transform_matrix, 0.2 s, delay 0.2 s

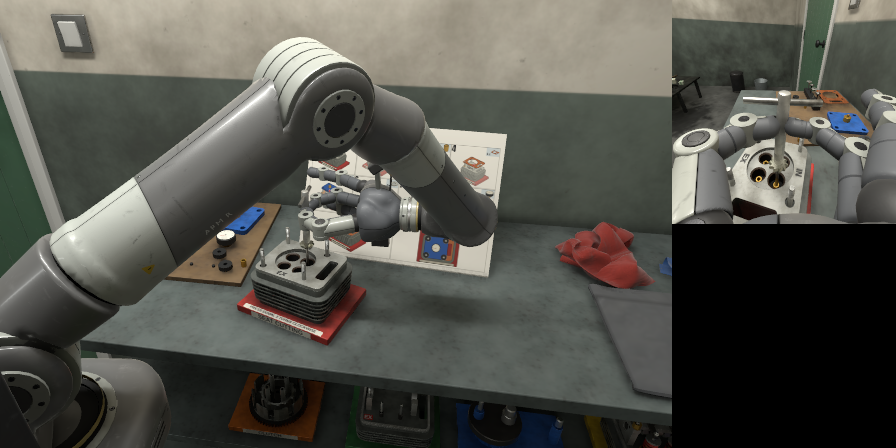R 478 -254 202, 23 97 -8, 97 -23 0, 3, tips 0 -16 157, 30 95 176, 0 10 159, -30 106 172. Base. Camera -267 -322 622, 86 1 -52, 1 -100 0
matrix: 0.021 0.974 0.225 0.478 0.080 -0.226 0.971 -0.254 0.997 -0.002 -0.082 0.202; gripper: 0.003; thumb: 0.000 -0.016 0.157; index: 0.030 0.095 0.176; middle: 0.000 0.010 0.159; ring: -0.030 0.106 0.172
base: 0.000 0.000 0.000

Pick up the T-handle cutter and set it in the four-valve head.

matrix: 0.021 0.974 0.226 0.478 0.081 -0.227 0.971 -0.253 0.997 -0.002 -0.084 0.200; gripper: 0.000; thumb: 0.000 0.004 0.143; middle: 0.000 -0.022 0.134; ring: -0.030 0.108 0.171
